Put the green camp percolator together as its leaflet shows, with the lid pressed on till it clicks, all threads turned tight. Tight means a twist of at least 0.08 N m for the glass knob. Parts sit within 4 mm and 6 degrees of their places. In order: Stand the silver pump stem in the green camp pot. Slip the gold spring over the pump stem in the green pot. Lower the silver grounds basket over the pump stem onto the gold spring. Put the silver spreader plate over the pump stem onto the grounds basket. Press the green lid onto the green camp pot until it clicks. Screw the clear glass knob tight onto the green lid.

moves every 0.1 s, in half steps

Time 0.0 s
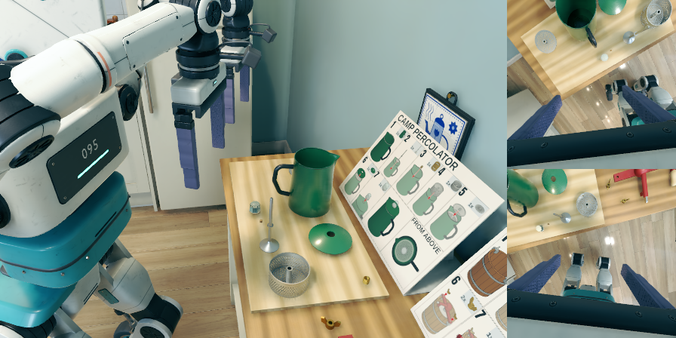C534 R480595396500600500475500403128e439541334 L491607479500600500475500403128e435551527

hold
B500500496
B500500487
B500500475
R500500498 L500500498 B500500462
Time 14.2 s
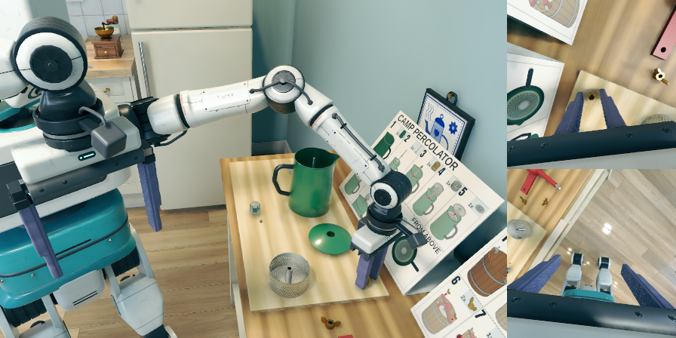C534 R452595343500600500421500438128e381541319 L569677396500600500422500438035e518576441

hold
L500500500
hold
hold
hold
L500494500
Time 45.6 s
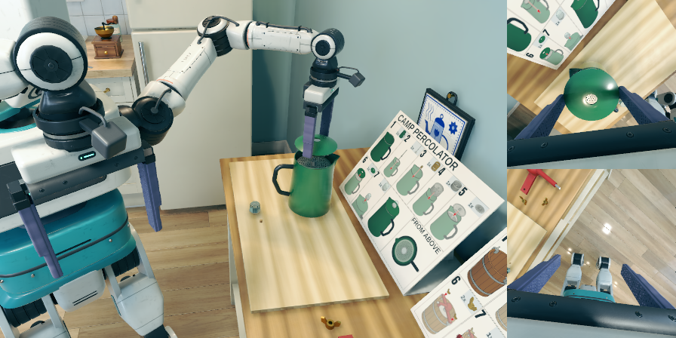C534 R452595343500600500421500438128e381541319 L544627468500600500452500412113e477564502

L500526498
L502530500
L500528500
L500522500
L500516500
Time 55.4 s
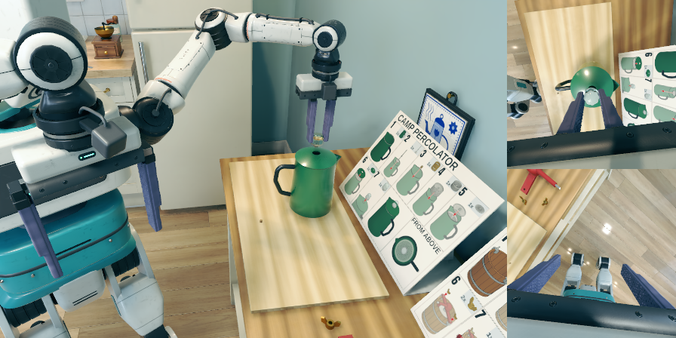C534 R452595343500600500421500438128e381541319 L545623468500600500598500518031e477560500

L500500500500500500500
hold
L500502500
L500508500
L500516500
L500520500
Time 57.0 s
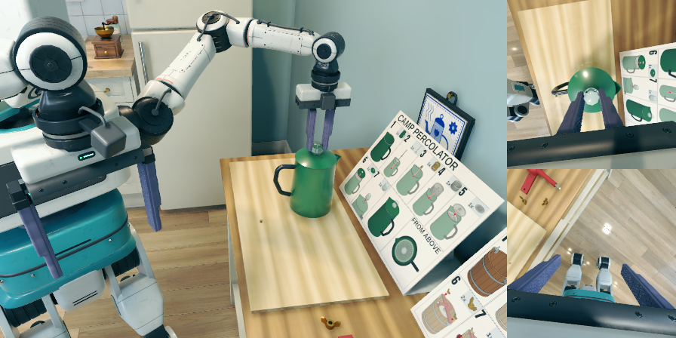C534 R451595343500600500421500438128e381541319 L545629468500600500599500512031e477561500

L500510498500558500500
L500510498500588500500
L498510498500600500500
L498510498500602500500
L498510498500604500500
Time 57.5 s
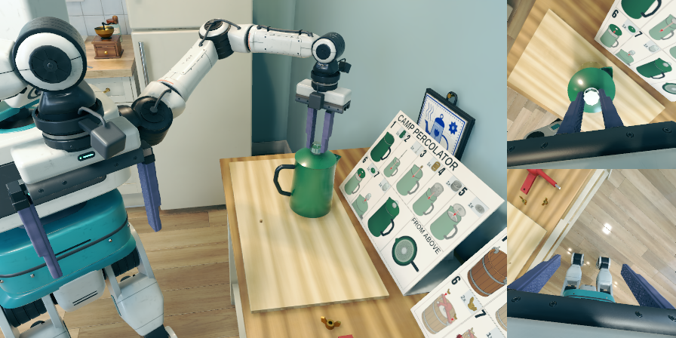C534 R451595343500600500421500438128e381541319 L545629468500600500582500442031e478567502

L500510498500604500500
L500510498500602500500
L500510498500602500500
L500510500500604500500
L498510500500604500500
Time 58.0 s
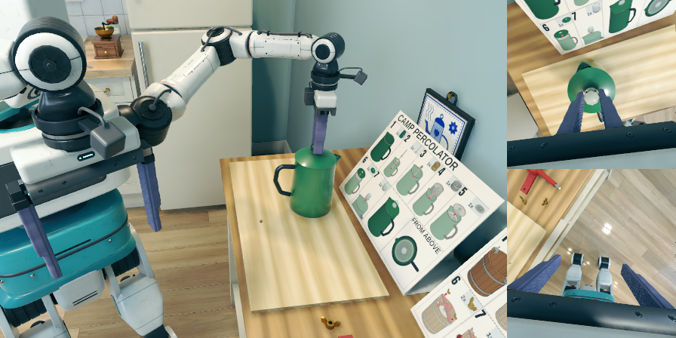C534 R451595343500600500421500438128e381541319 L545629467501600500489500401031e480572504

L498510500502602500500
L500510500502602502500
L500510500502604502500
L500510500502604500500
L500510502502602500500
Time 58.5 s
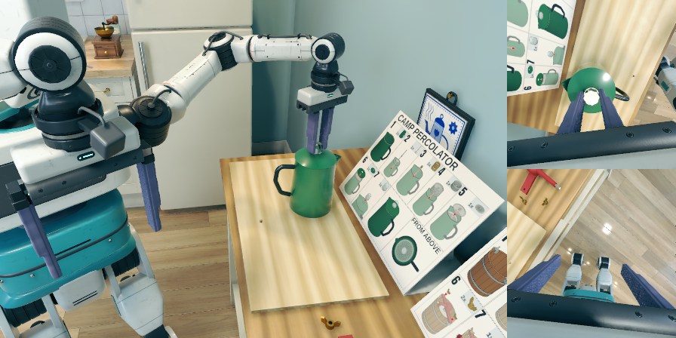C534 R451595343500600500421500438128e381541319 L545629467500600500412500453031e481576504

L500510502502602500500
L500510502502602500500
L500510502502602500500
L500510502502604500500
L500510502502604500500
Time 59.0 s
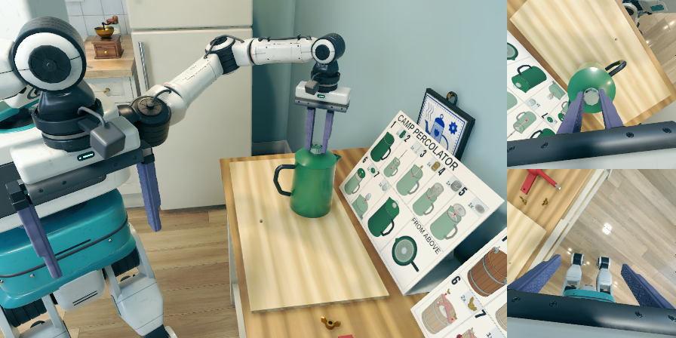C534 R451595343500600500421500438128e381541319 L545630467500600500411500546031e482578505

L500510502500602500500
L502510500500602500500
L502510500500602500500e498496500
L502510500500604500500e494490501
L502510500500604500500e498502502
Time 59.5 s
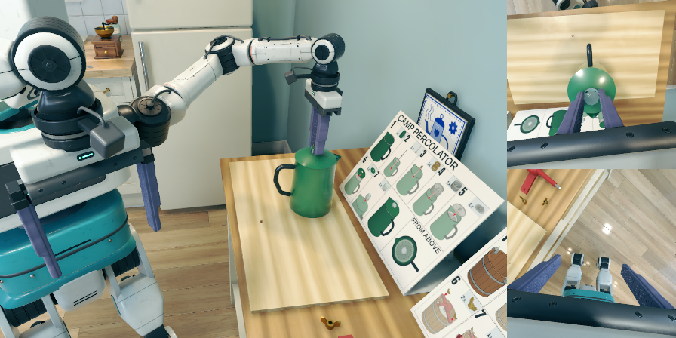C534 R451595343500600500421500438128e381541319 L544630467500600500487500599031e482579505

L502510500500596500500
L502510500500560500500
hold
L502510500500504500500
hold
L502510500500500500511
L502506500
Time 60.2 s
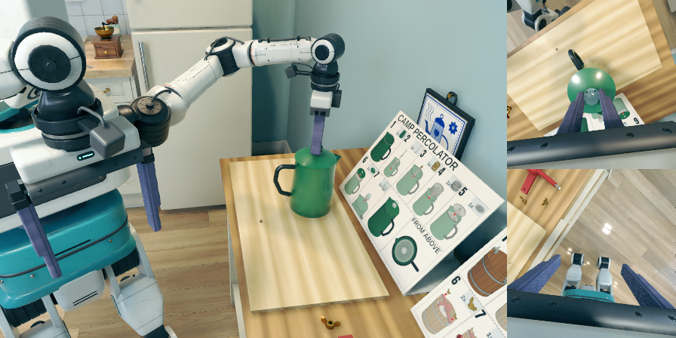C534 R451595343500600500421500438128e381541319 L544630467500600500523500597031e482580505

L502502500
L502500500
hold
L500500500
L500500500500494500500
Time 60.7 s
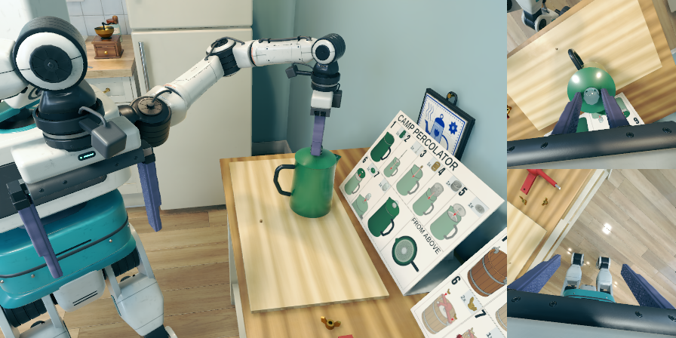C534 R452595343500600500421500438128e381541319 L545630467500600500523500597042e482580505

L500500500500458500500
L500500498500418500500
L500500498500400500500
L500500500500398500500
L500500500500398500500
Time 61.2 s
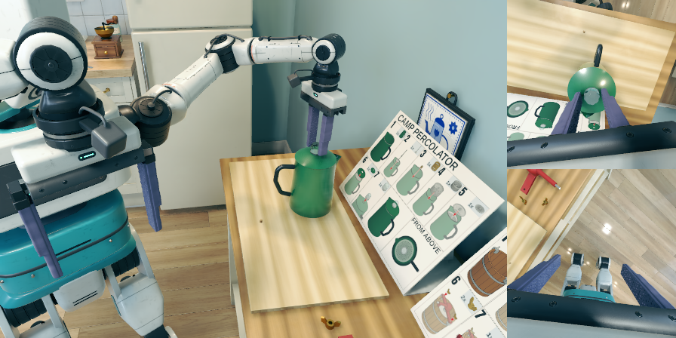C534 R452595343500600500421500438128e381541319 L545630467500600500454500589042e481577505

L500500500500398500500
L500500500500398500500
L500500500500398500500
L500500500500398500500
L500500500500398500500
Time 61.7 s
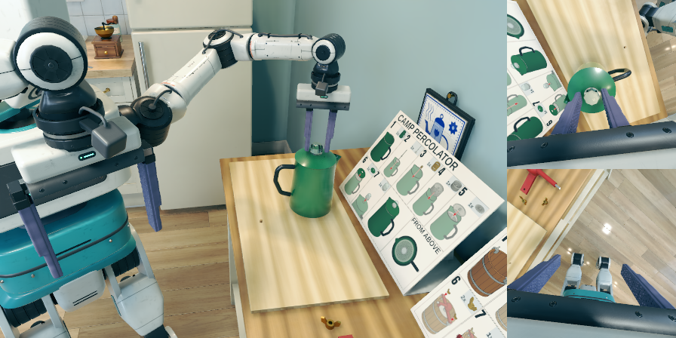C534 R452595343500600500421500438128e381541319 L545630467500600500400500502042e480574504

L500500500500398500500
L500500500500396500500
L500500500500396500500
L500500500500398500500
L500500500500398500500
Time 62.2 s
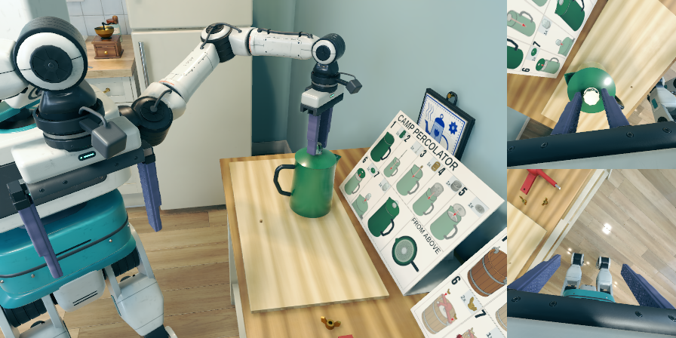C534 R452595343500600500421500438128e381541319 L545630467500600500443500418042e479569503

L500500500500398500500
L500500500500398500500
L500500500500398500500
L500500500498398500500
L500500500498398500500
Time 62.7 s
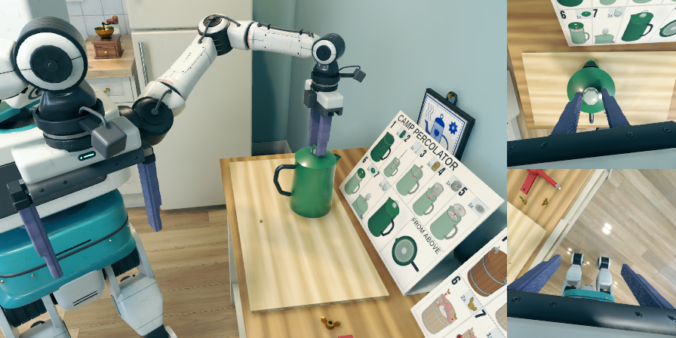C534 R452595343500600500421500438128e381541319 L545630467500600500536500407042e478563501

L500500500500398500500
L500500500500398500500
L500500500500398500500
L500500500500404500500
L500500500500442500500
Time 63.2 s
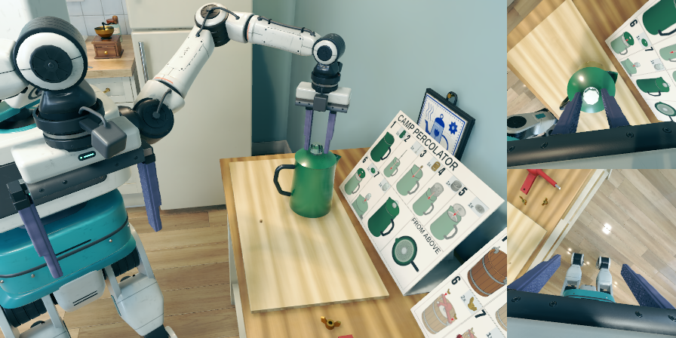C534 R452595343500600500421500438128e381541319 L545630467500600500596500472042e477557498

L500500500500480500500
hold
hold
L500500500500502500460
L500500500500502500460
L500500500500500500460
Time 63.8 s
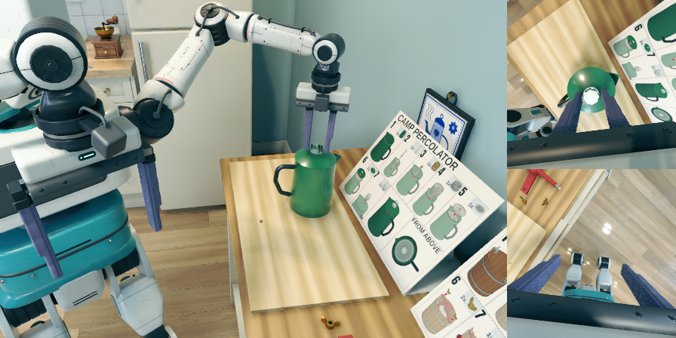C534 R452595343500600500421500438128e381541319 L545630467500600500597500475041e476556497

L500500500500500500460
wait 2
L500502500
L500506500500510500500
L500512500500528500500
L500514500500558500500
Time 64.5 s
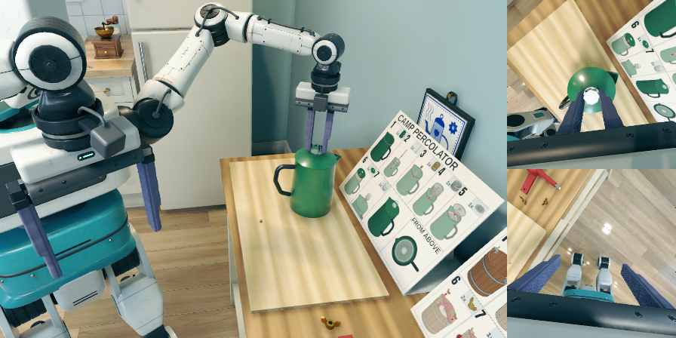C534 R451595343500600500421500438128e381541319 L545630467500600500594500466031e477557498

L500514500500586500500
L500514502500600500500
L500514502500602500500
L500514502500602502500
L500514502500604502500
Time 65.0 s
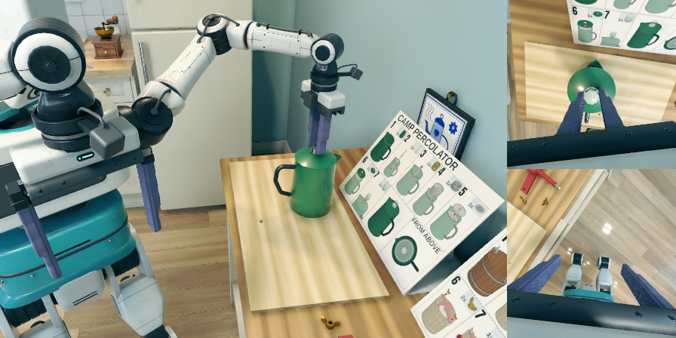C534 R451595343500600500421501438128e381541319 L545630467500600500532500405031e478564501

L500514502500604500500
L500514502500602502500
L500514502502602502500
L500514502502602500500
L500514502500602502500
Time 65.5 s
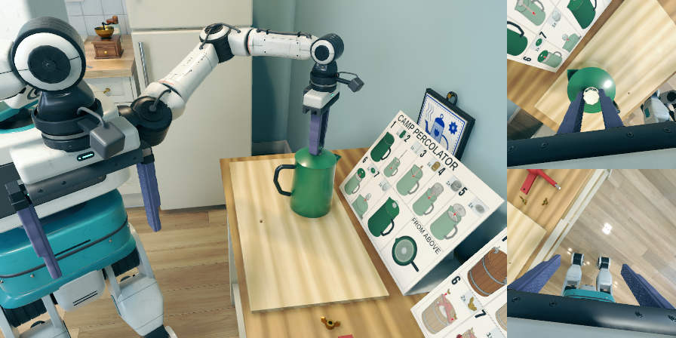C534 R451595343500600500421501438128e381541319 L545630467501600500441500420031e479570504

L500514502502604502500
L500514502502604500500
L502514502502602500500
L502514502502602500500
L502514502502602500500
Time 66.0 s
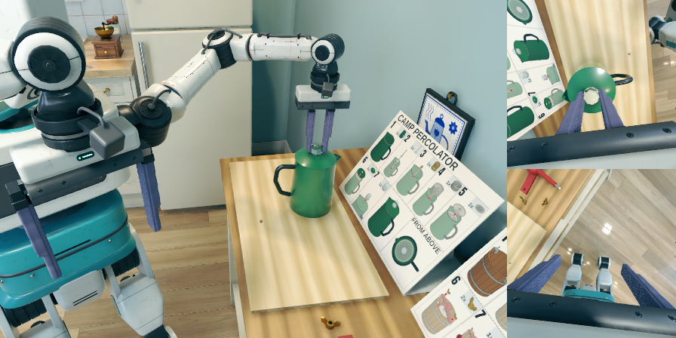C534 R451595343500600500421501438128e381541319 L545630468500600499400500503031e480575504

L502514502502604500500
L502514502502604500500
L502514502502602500500
L502514502500600500500
L502514500500594500500
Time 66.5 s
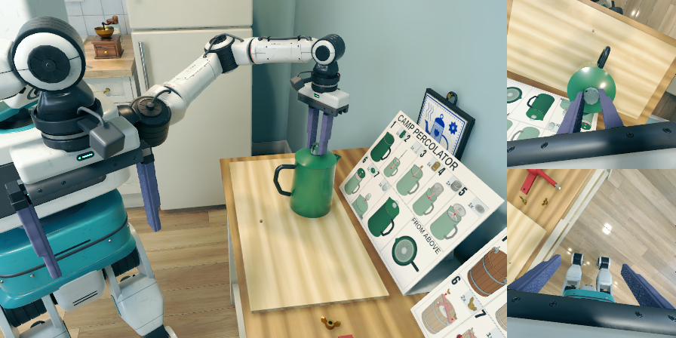C534 R451595343500600500421500438128e381541319 L545630468500600499445500584031e481578505

L502514500502582500500
L502514500500564500500
L502514500500546500500
L502514502500526500500
hold
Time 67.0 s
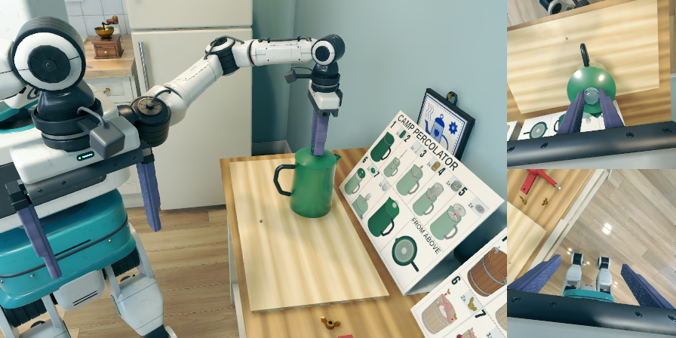C534 R451595343500600500421500438128e381541319 L545630467500600499493501600031e481579505

hold
L500512500502516500500
L500512500502528500500
L500512500502522502500
hold
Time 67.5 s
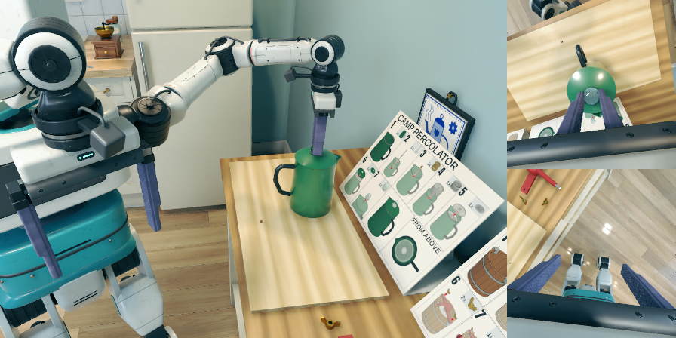C534 R451595343500600500421500438128e381541319 L545631467500600500505500600031e482579505

hold
L502506500500502500525
L502502500500500500500
hold
L500500500
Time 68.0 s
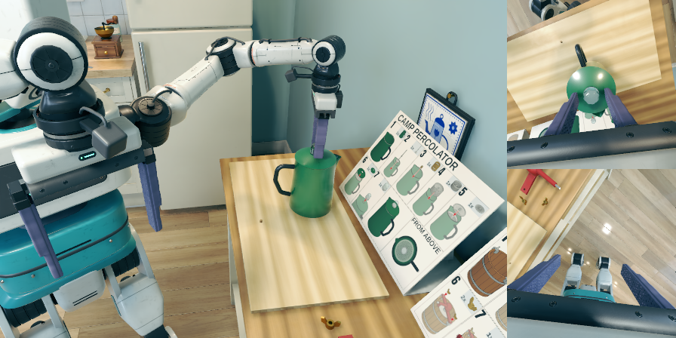C534 R452595343500600500421500438128e381541319 L545631467500600500506500600056e482579505

hold
hold
L500488502
L500474502e503488496
L500458500e501472492
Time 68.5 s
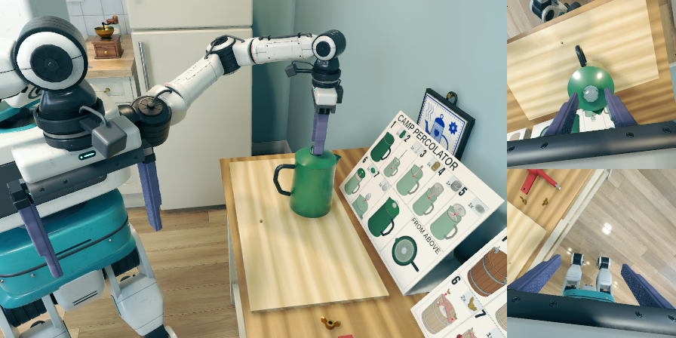C534 R452595343500600500422500438128e381541319 L545627468500600500506500600056e482578505

L498444500e495454489
L488438498e488446488
L478440497e475440490
L465454493e464448497
L449470491e459468506
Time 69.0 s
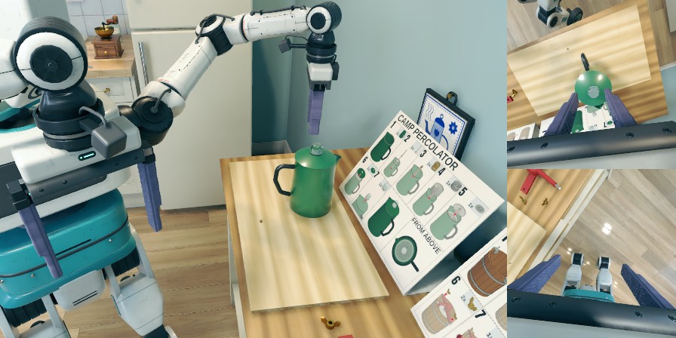C534 R452595343500600500421500438128e381541319 L539612466500600500506500600056e477564502

L431486488e451488517
L421496487e444496522
L427500488
L441500490
L458500494
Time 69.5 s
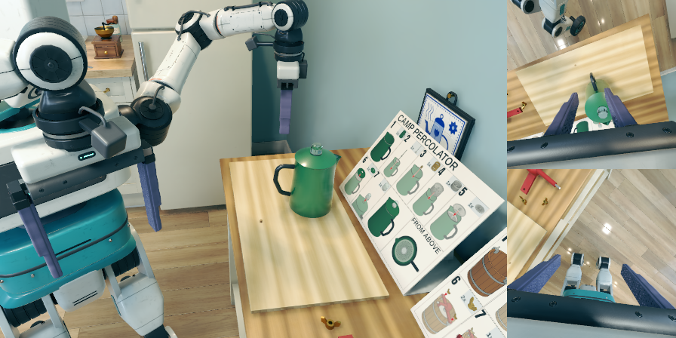C534 R451595343500600500421500438128e381541319 L520611463501600500506500600056e463563507

L472502496
L486502498
L496500499
hold
hold
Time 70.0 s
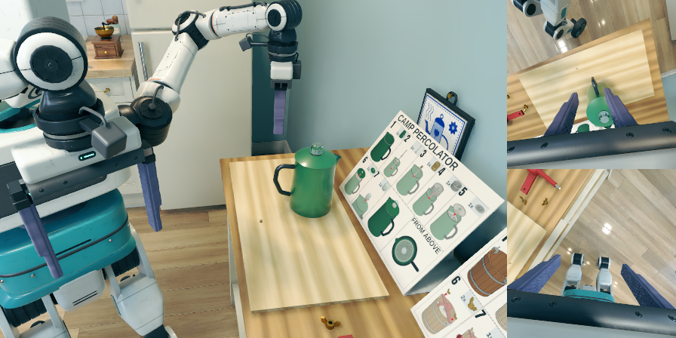C534 R452595343500600500421500438128e381541319 L518611463500600500506500600056e461563508

hold
hold
hold
hold
hold
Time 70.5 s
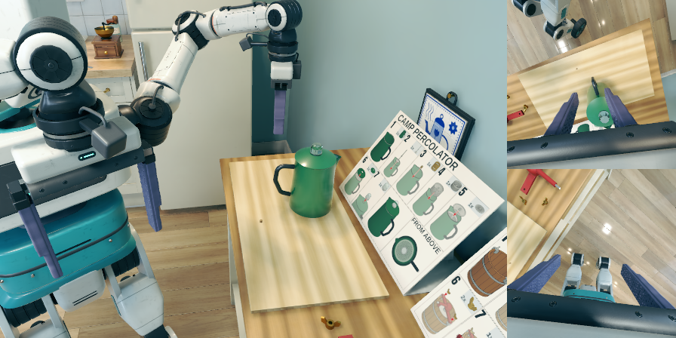C534 R452595343500600500421500438128e381541319 L518611463500600500506500600056e461563508

done
